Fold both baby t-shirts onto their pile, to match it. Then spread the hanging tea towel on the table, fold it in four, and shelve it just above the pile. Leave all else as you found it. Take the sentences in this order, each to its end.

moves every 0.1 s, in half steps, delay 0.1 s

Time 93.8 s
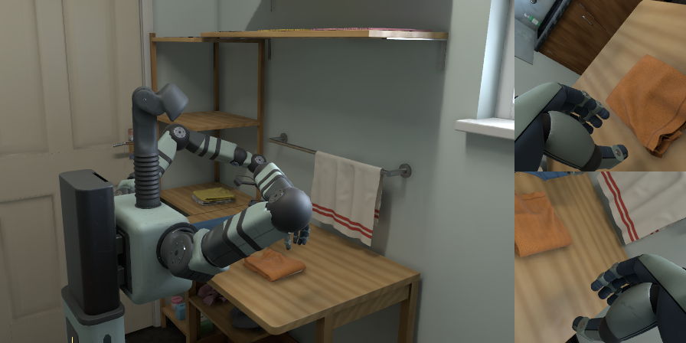C514 R525629574500600500555500583034t513516604i518562605m503563605r490563602e514576488 L512642653501600500441500581034t513484605i518438605m503437605r489437602e432573658

R503498492
hold
hold
hold
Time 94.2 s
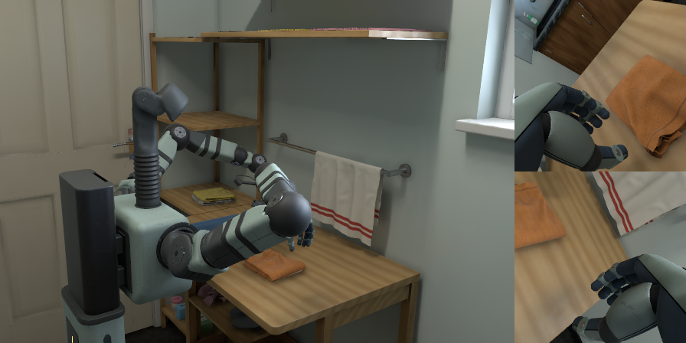C514 R526629572500600500558500582034t513516604i518562605m503563605r490563602e513578485 L512642653500600500441500581034t513484605i518438605m503437605r489437602e432572658

R498498499500502500500
R496498501 L496498501
hold
hold
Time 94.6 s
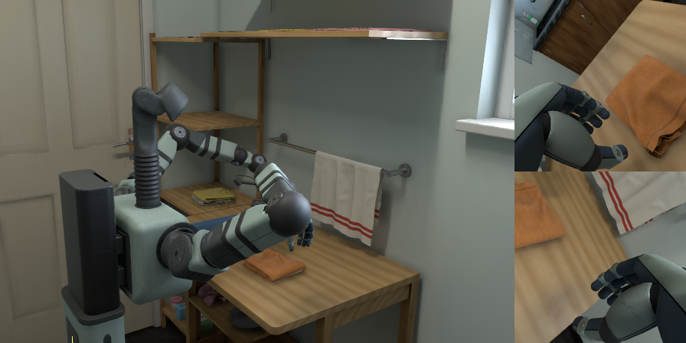C514 R526629572500600499559500581034t513516604i518562605m503563605r490563602e513577486 L512642653500600500441500581034t513484605i518438605m503437605r489437602e432572658

hold
L501504490502502501500
L505510480
L510514472504500501500
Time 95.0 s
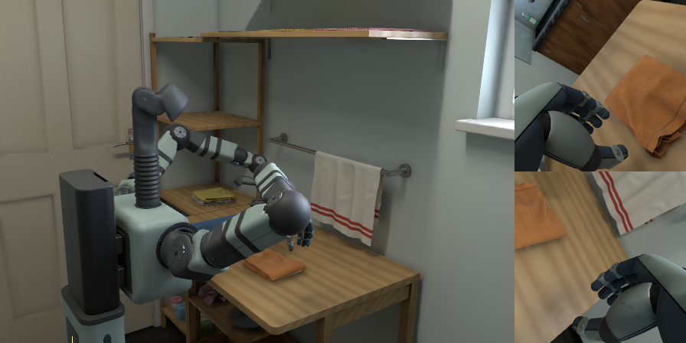C514 R526629572500600499559500581034t513516604i518562605m503563605r490563602e513577486 L512642652500600501441499581034t513484605i518438605m503437605r489437602e432572657

L511514468506500502500
L512516466505502504500e521504488
R498498499 L512518464505502504500
L513520462505500504500
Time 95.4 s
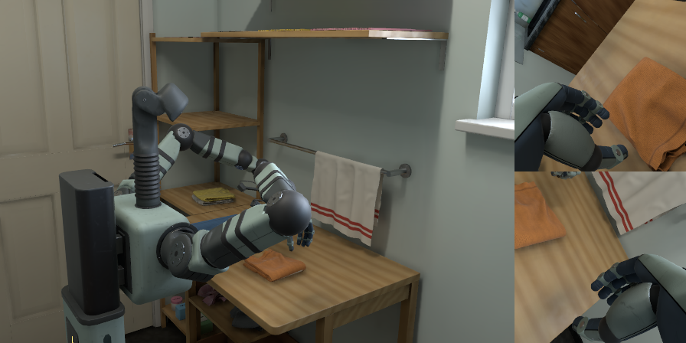C514 R526629572500600500559500581034t513516604i518562605m503563605r490563602e513577486 L515646645497600504442495581034t513484605i518438605m503437605r489437602e436572655

L512520458506500502500
L513520456506502502500
L515520456505502504500
L517522457505500504500
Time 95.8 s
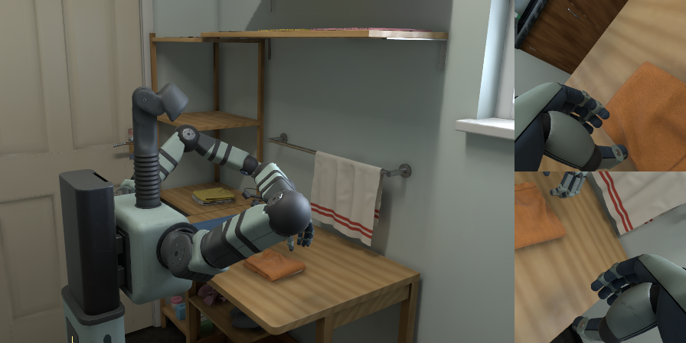C514 R526629572500600500559500581034t513516604i518562605m503563605r490563602e513577486 L518650636495600508443491582034t513484605i518438605m503437605r489437602e441572650

L515524456505500504500
L515522456506502502500
L514520458506502502500
L514518460505500504500
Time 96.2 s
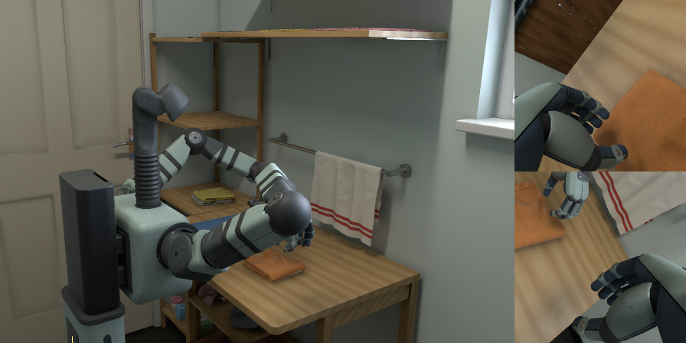C514 R526629572500600500559500581034t513516604i518562605m503563605r490563602e513577486 L521655628492599511444486581034t513484605i518438605m503437605r489437602e447573645

L510518463505500504500
L512518466506502502500
L511516468504502501500
L507512473504500501500
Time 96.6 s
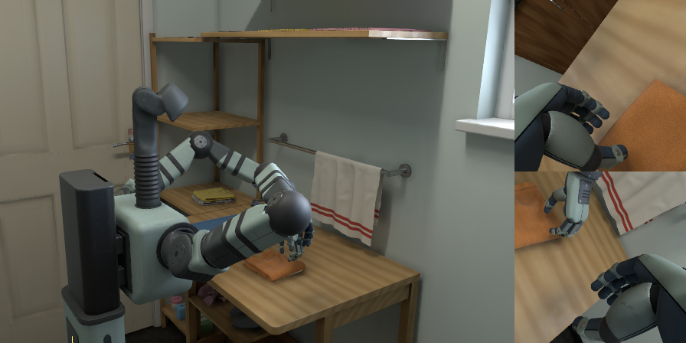C514 R526629572500600500559500581034t513516604i518562605m503563605r490563602e513577486 L525660619490598516445481581034t513484605i518438605m503437605r489437602e453575639

L505510479504500501500
L502506488
L499502496
hold
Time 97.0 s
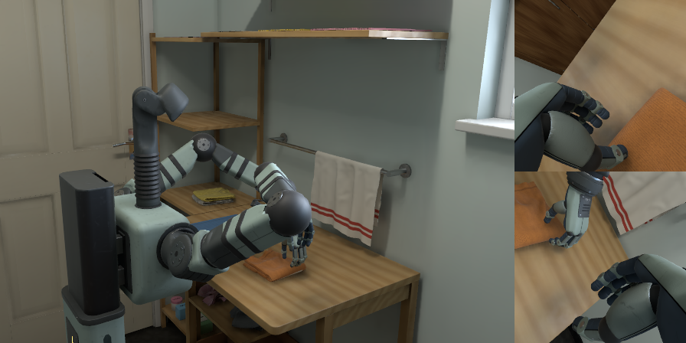C514 R526629572500600500559500581034t513516604i518562605m503563605r490563602e513577486 L526662615489598518445479581034t513484605i518438605m503437605r489437602e456576635

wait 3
L497498501
L497498503
hold
L497498501
hold
hold
L498504499
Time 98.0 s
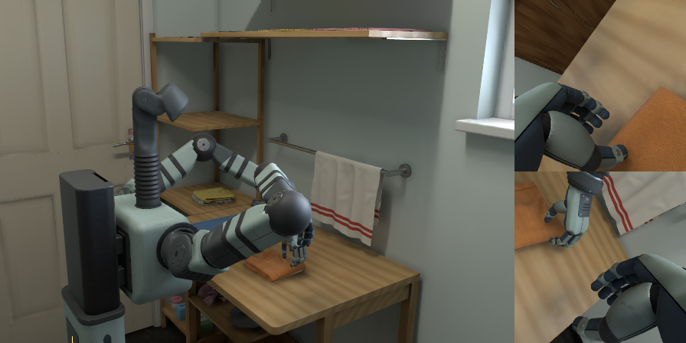C514 R526629572500600500559500581034t513516604i518562605m503563605r490563602e513577486 L526662616489598518445479581034t513484605i518438605m503437605r489437602e456576635

L498508499
L497510501
L497510501
L496510501
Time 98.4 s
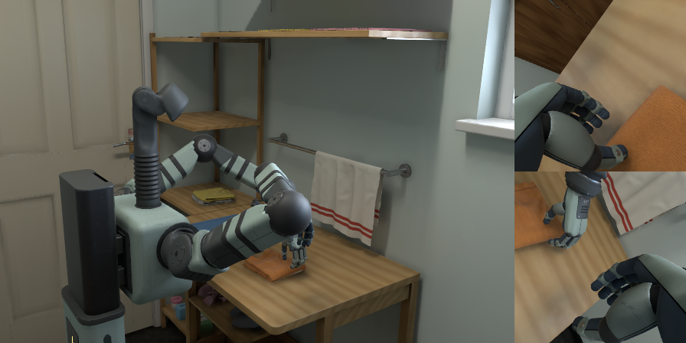C514 R526629572500600500559500581034t513516604i518562605m503563605r490563602e513577486 L526663616489598518445479581034t513484605i518438605m503437605r489437602e456577635

L496510499
L498510499
L497510501
L497510501
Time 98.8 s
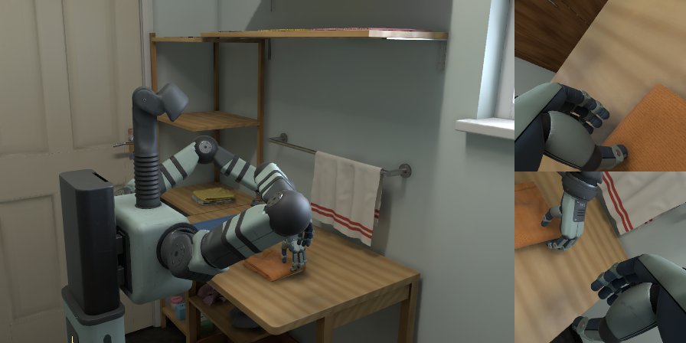C514 R526629572500600500559500581034t513516604i518562605m503563605r490563602e513577486 L526666616489598518445479581034t513484605i518438605m503437605r489437602e457578635

L498510499499500502500
L498510499
L496510501
L496512501
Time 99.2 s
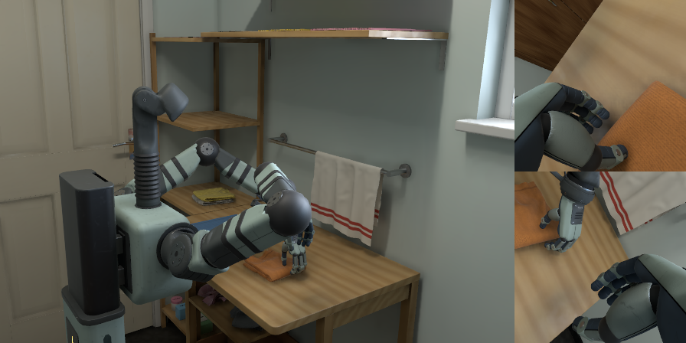C514 R526629572500600500559500581034t513516604i518562605m503563605r490563602e513577486 L526668616488598517445479581034t513484605i518438605m503437605r489437602e458580636

L498510499
L498510499
L498510499
L496510499
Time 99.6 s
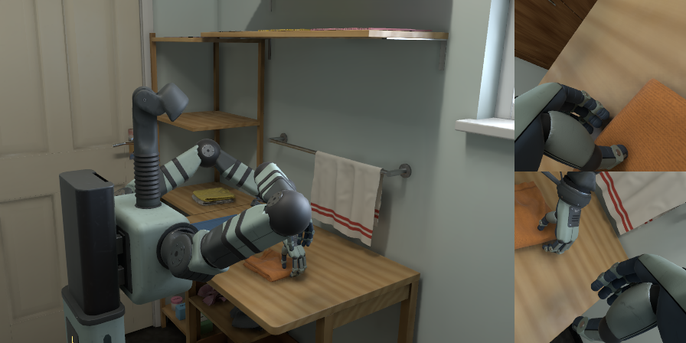C514 R526629572500600500559500581034t513516604i518562605m503563605r490563602e513577486 L526671616488598517445479581034t513484605i518438605m503437605r489437602e459581636

L496510501
L496512501
L497510501
L497498501
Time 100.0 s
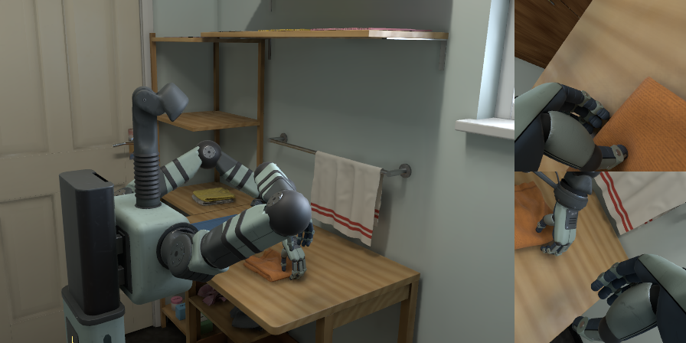C514 R526629572500600500559500581034t513516604i518562605m503563605r490563602e513577486 L526673615488598517445479581033t513484605i518438605m503438605r489437602e460582636

hold
Li500499501
hold
hold
Li500499500
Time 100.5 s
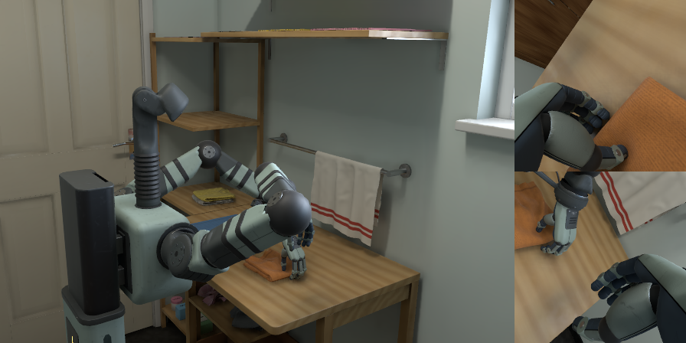C514 R526629572500600500559500581034t513516604i518562605m503563605r490563602e513577486 L526672616488598517445479581034t513484605i518438606m503438605r489437602e460582636

hold
L497502501
hold
L497504501
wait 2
L497504503t500498500i500501500m500501500r500502500
Lt500496500r500504500
L494504504t501490498i500505499m500502499r500506500
L494504506t501480495i499511498m500505499
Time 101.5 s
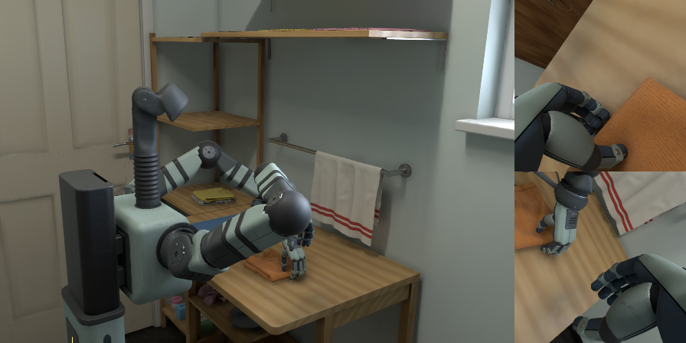C514 R526629572500600500559500581034t513516604i518562605m503563605r490563602e513577486 L526673616488598517445479581031t513482605i518438605m503438605r489440602e460582636

L494502506t502477493i499514497m500507498r500504500
L494500504t503471487i499518495m501510498r500503500
L496500505t503477488i500515494m501510497r500504500
L496500505t502484492i500513495m500508498r500505500
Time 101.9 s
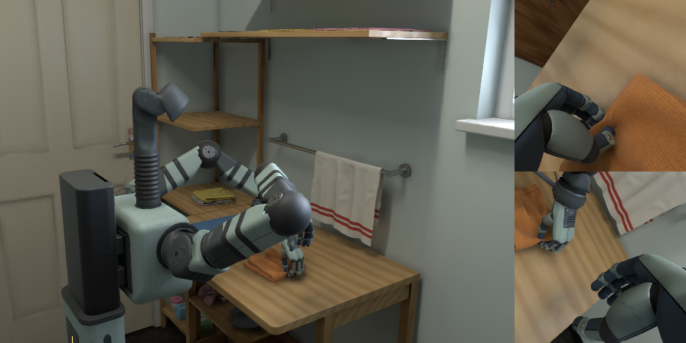C514 R526629572500600500559500581034t513516604i518562605m503563605r490563602e513577486 L525673617488598517445479581001t514461599i517449604m504447603r489445602e459582636

L494500504t502488495i500513496
L494500504t501490496m500504500r500504500
L494502504t501489495r500504500
L494504504t501489495m500504499
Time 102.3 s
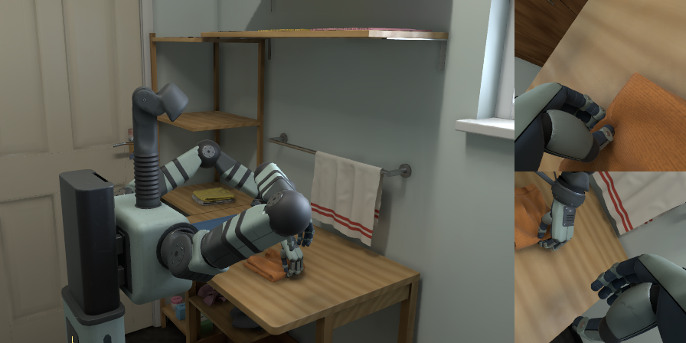C514 R526629572500600500559500581034t513516604i518562605m503563605r490563602e513577486 L525673617488598517445479581000t514461599i517448604m503450603r489449602e459582637

L494504506t502486494i500515495m500505499r500503500
L494502506t502484492i499516494m500506498
L494504506t502480489i499520492m500508497r500502500
L494504506t503477486i499522490m501509496r500502500
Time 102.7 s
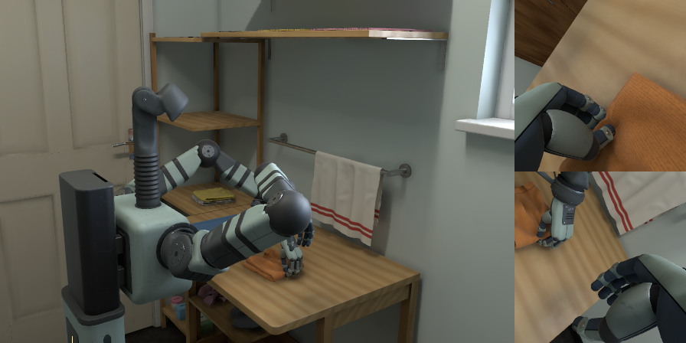C514 R526629572500600500559500581034t513516604i518562605m503563605r490563602e513577486 L525673618488598517445479581000t514461600i517448605m503451604r489452603e459582637

L494504506t504476485i500523490
L494504506t504476484i501524489m501509496
Lt504475484r500502499
L492504504m500510496
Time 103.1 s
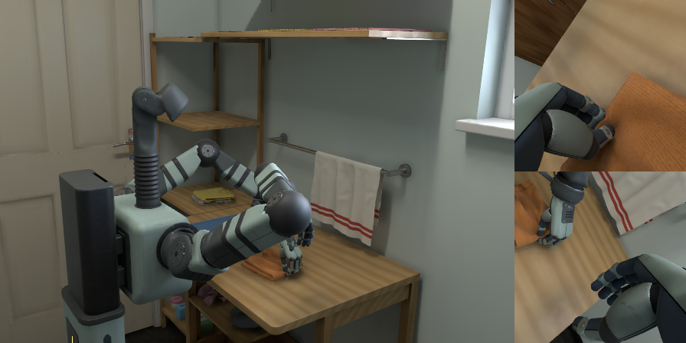C514 R526629572500600500559500581034t513516604i518562605m503563605r490563602e513577486 L524673619488598517445479581000t514460600i517448605m504451604r489453603e458581638

Li499525489
Lt504474483i499525488m500510495
L496504501i499526488m500511495r500502500
hold
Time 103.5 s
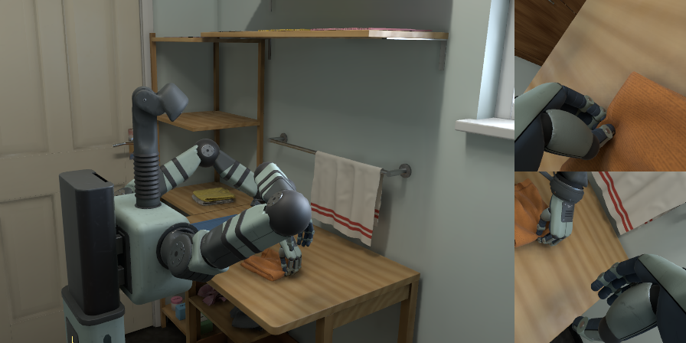C514 R526629572500600500559500581034t513516604i518562605m503563605r490563602e513577486 L524673619488598517445479581000t515460600i518449606m503452604r489455602e458581638

hold
Lt503473482
hold
L497496501500500500500
L496492501
L496486501498500499500i498527487r500501500
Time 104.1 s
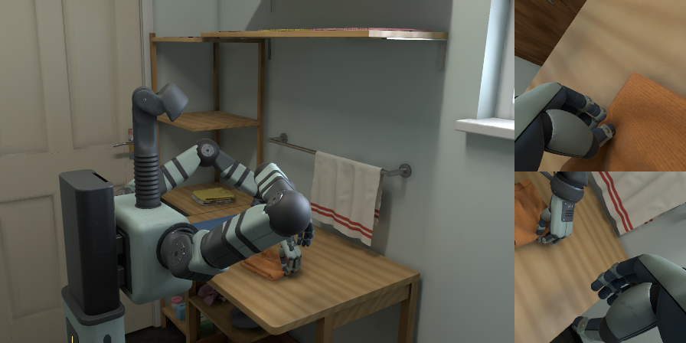C514 R526629572500600500559500581034t513516604i518562605m503563605r490563602e513577486 L524673619488598517445479581000t515460601i518449606m502454604r489456602e458581638

L496480501
L495476502
L494474504498500499500t503473482m502510495
L494472504
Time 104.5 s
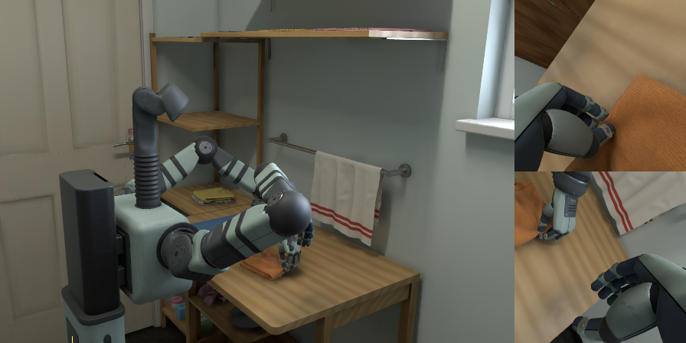C514 R526629572500600500559500581034t513516604i518562605m503563605r490563602e513577486 L523669620489598516445480581000t515460601i518449606m502454604r489457602e456579638

L494472506499500497500
L492470506499500497500r500501500
L491468508
L492466510498500499500
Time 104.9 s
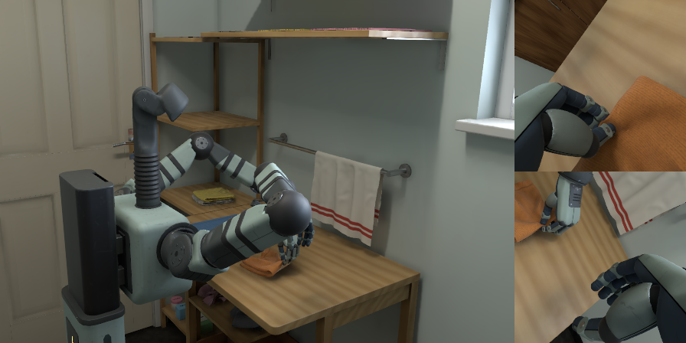C514 R526629572500600500559500581034t513516604i518562605m503563605r490563602e513577486 L522663621490598515445482581000t516460601i519449606m505454604r489457602e453576639

L492466510
L490464511496500499500
L487462514495500496500
L485462518493500496500
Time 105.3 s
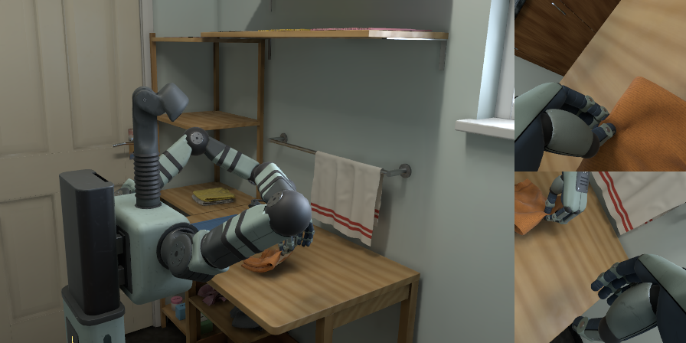C514 R526629572500600500559500581034t513516604i518562605m503563605r490563602e513577486 L521655623490599513445484582000t516460601i519449606m505454604r489458602e450572641

L484460522493500496500
L481458525493500496500
L478458526493500496500
L478458526493498496500
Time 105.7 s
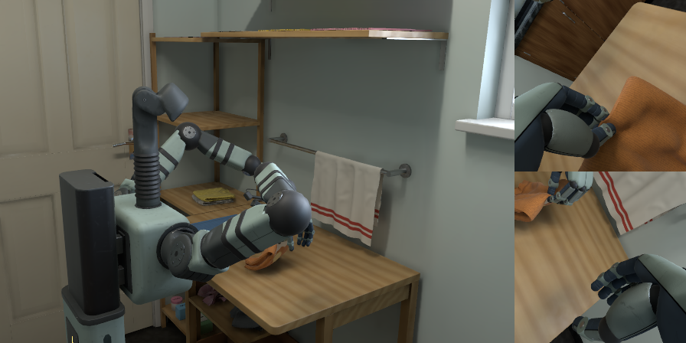C514 R526629572500600500559500581034t513516604i518562605m503563605r490563602e513577486 L518647628494599508444490582000t516460601i519449606m505454604r489458602e443569645

L480458527493500496500
L481458525493498496500
L481458525492492493500
L481458523492488493500
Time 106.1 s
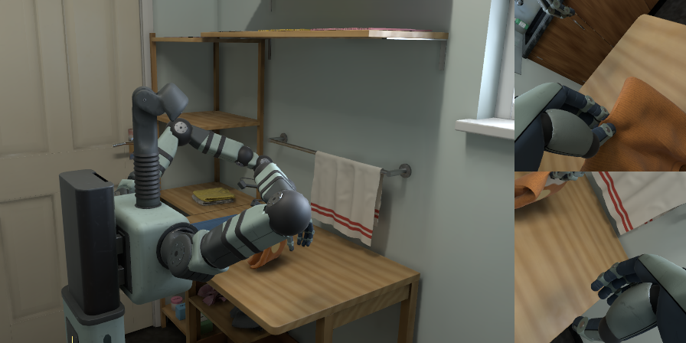C514 R526629572500600500559500581034t513516604i518562605m503563605r490563602e513577486 L514638633497600503443496582000t516460601i519449606m505454604r489458602e436567649

L483456524492488493500
L483458526493488496500
L483460526493486496500
L483464526492486493500
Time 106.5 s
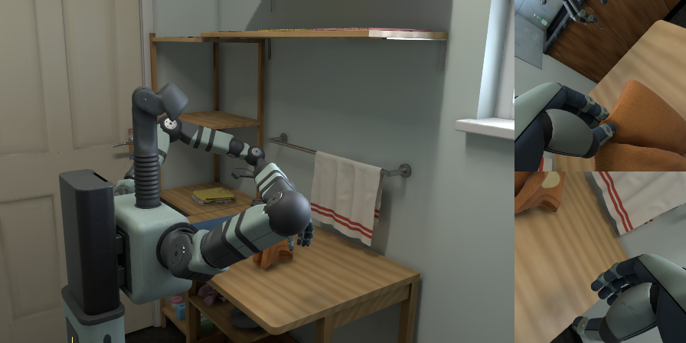C514 R526629572500600500559500581034t513516604i518562605m503563605r490563602e513577486 L511630638502600498435503576000t516460601i519449606m505454604r489458602e427565653

L481470525492484491500
L480474527492476491500
L481476530495468490500
L483478530496464488500e447498513
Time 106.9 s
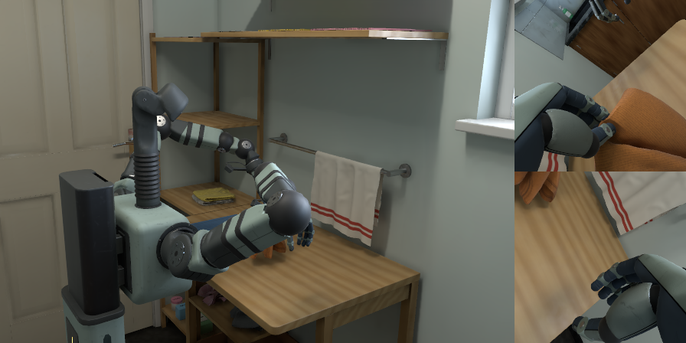C514 R526629572500600500559500581034t513516604i518562605m503563605r490563602e513577486 L508623644509599493425511565000t516459601i519449606m505453604r489458602e418564656

L483480530496462488500
L485482533495462490500
L485484533495462490500
L487486532496462488500
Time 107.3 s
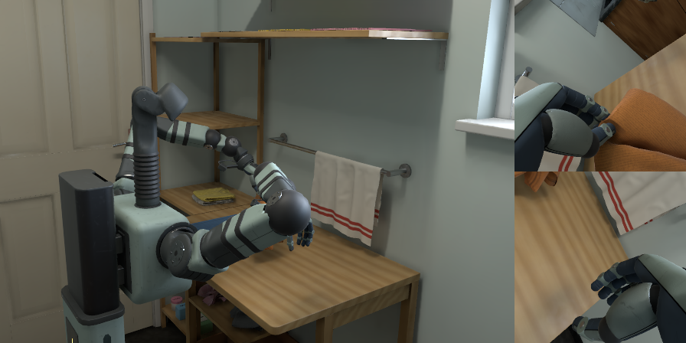C514 R526629572500600500559500581034t513516604i518562605m503563605r490563602e513577486 L505620651519598493411520542000t515459601i519449606m505453604r489458602e406563658

L487488532496464488500
L487490532495464490500
L490494530497464490500
L490496528499466489500
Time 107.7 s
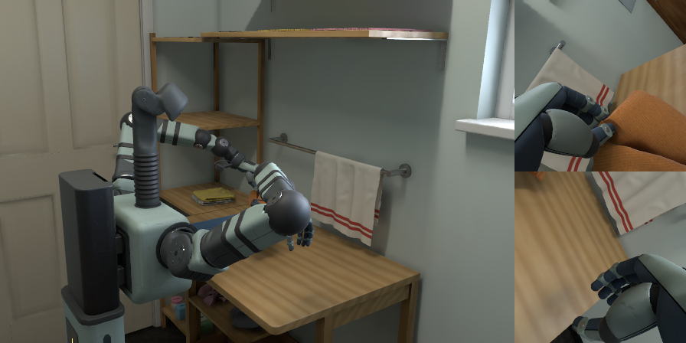C514 R526629572500600499559500581034t513516604i518562605m503563605r490563602e513577486 L503617658528596496406529516000t515459601i519449606m505453604r489458602e398563658

L491498526501468490500
L493500525501468490500
L494500523503468491500
L496500524503468491500
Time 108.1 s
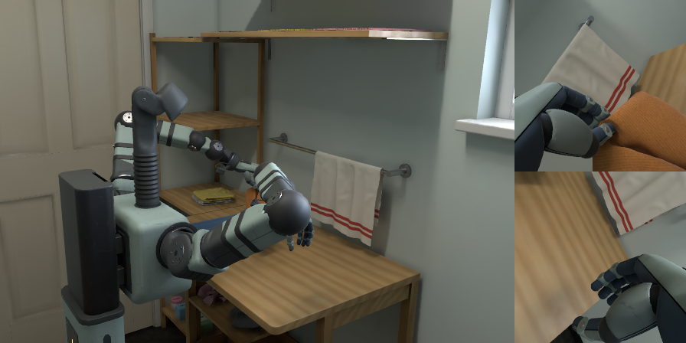C514 R526629572500600499559500581034t513516604i518562605m503563605r490563602e513577486 L502617664535593503407536493000t515459601i519449606m505453605r489458602e394562657

L496498524503470491500
L497498522503472491500
L497498522503472492500
L499500521503474492500
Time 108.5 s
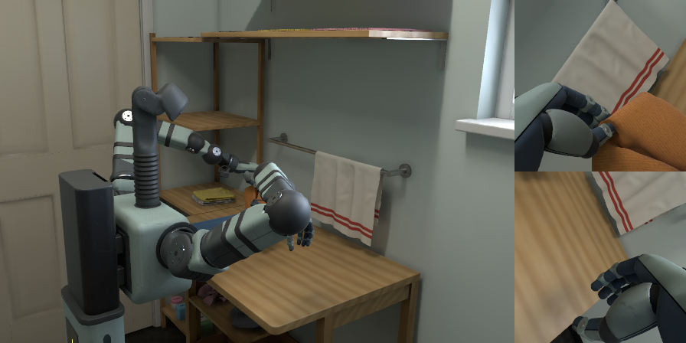C514 R526629572500600499559500581034t513516604i518562605m503563605r490563602e513577486 L502617669539591512412541476000t515459601i519449606m505453605r489458602e394560654

L500500519503476492500
L500500519503476492500
L500498519502478494500
L500498517502480494500
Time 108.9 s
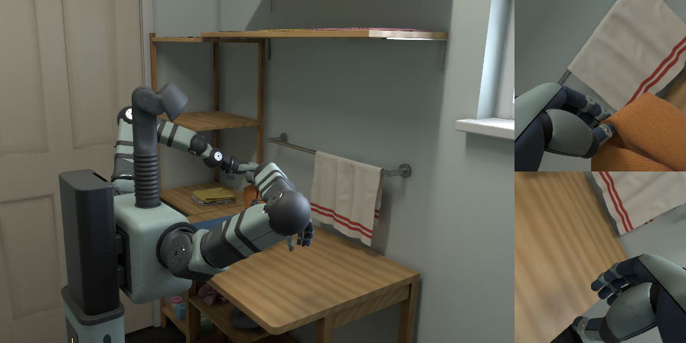C514 R526629572500600499559500581034t513516604i518562605m503563605r490563602e513577486 L502617674541589521420546461000t515459601i519449606m505453605r489458602e397558651

L499498515502480494500
L499500510501486496500
hold
L497498501503498499500
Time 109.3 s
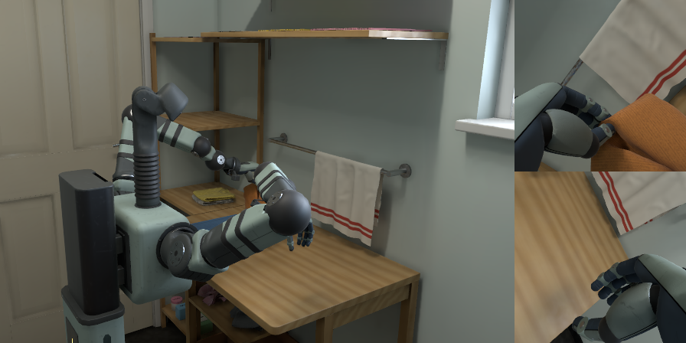C514 R526629572500600500559500581034t513516604i518562605m503563605r490563602e513577486 L503617677541587527428549451000t515459601i519449606m505453605r489458602e402556649

L498498499
L498498499500500500500
hold
hold
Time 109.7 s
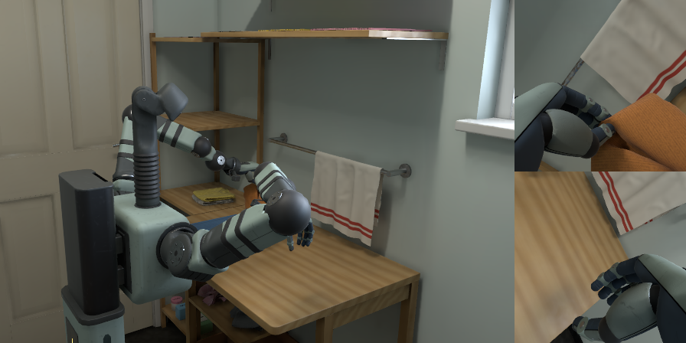C514 R526629572500600500559500581034t513516604i518562605m503563605r490563602e513577486 L503617677541587528428550452000t515459601i519449606m505453605r489458602e402556648

hold
hold
hold
R499498497 L514498490
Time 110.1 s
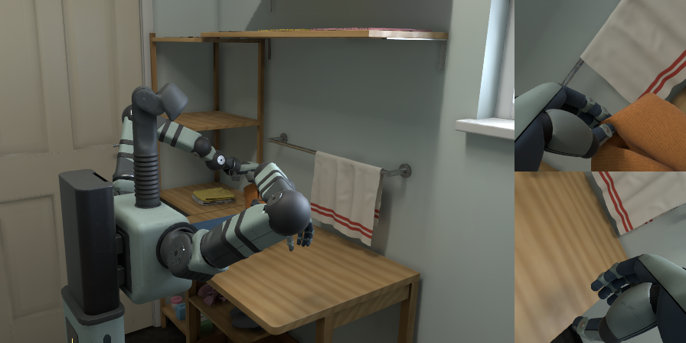C514 R526629572500600500559500581034t513516604i518562605m503563605r490563602e513577486 L503617677541587528428550452000t515459601i519449606m505453605r489458602e402556648

R501498496 L532498481e539498492
R503500492 L542500476
R503500492500498500500 L544498477
R503498492 L546498476
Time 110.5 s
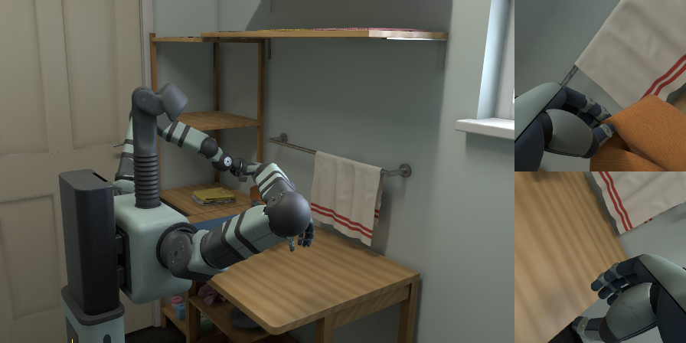C514 R527629571500600500559500581034t513516604i518562605m503563605r490563602e513578485 L510618674541587528428550451000t515459601i519449606m505453605r489458602e408555647

R502498494 L547498474
R502500494 L550498473
R503500492500498500500 L551498475501498498500
R503498492 L551500473
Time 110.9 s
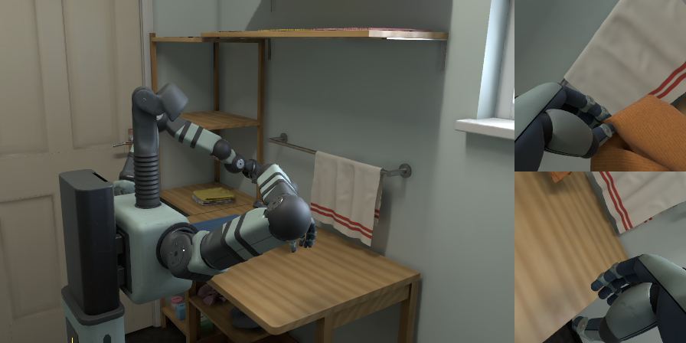C514 R528629570500600499558500582034t513516604i518562605m503563605r490563602e513579484 L520617668541587528428550451000t515459601i519449606m505453605r489458602e419555642

R503498492500498500500 L552500471
R503498492 L553498474
R503500492 L553498474
R503500491500498500500 L553500474
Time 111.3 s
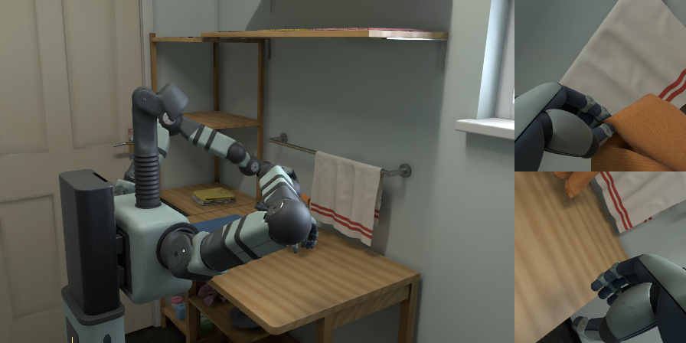C514 R529629568500600500557500582034t513516604i518562605m503563605r490563602e513581482 L532618663541587528429550451000t515459601i519449606m505453605r489458602e431556637

R503498491 L553500474
R503498492500498500500 L558500471
R503498492 L561504470
R503498492500498500500 L563508471
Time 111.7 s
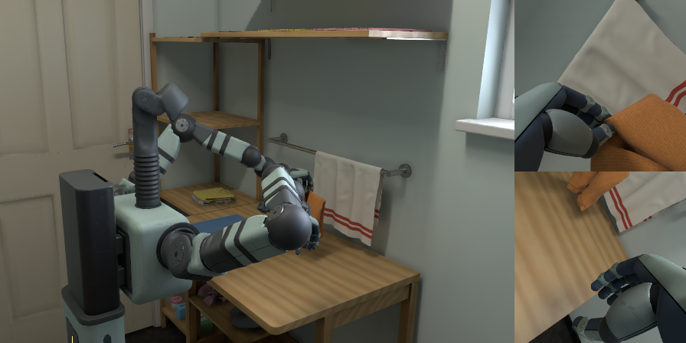C514 R530629566500600500556500583034t513516604i518562605m503563605r490563602e513583480 L545618657541587528428550451000t515459601i519449606m505453605r489458602e441560631

R503498492 L565510471
R503500491 L560512472
R503500491500498500500 L551516475
R503498492 L536518483
